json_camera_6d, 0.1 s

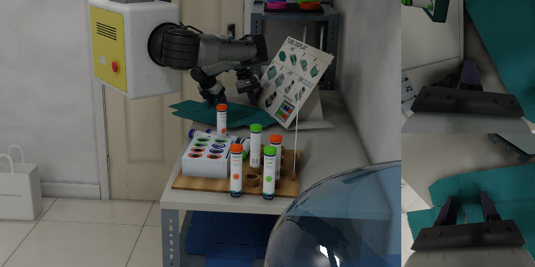R 69 -132 2279, 36 65 66, 77 19 -61, 49. L 216 -131 2289, 31 94 17, -95 31 3, 0. Base. Camera 1528, 0 -94 -34
{"right": {"position": [0.069, -0.132, 2.279], "rotation": [0.525, -0.732, 0.434, 0.770, 0.192, -0.608], "gripper": 0.049}, "left": {"position": [0.216, -0.131, 2.289], "rotation": [0.025, 0.168, -0.985, -0.950, 0.310, 0.029], "gripper": 0.000}, "base": [0.000, 0.000, 0.000]}

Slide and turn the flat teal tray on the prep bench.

{"right": {"position": [0.063, -0.116, 2.278], "rotation": [0.521, -0.720, 0.458, 0.779, 0.181, -0.600], "gripper": 0.050}, "left": {"position": [0.236, -0.130, 2.289], "rotation": [-0.022, 0.193, -0.981, -0.944, 0.318, 0.084], "gripper": 0.000}, "base": [0.000, 0.000, 0.000]}
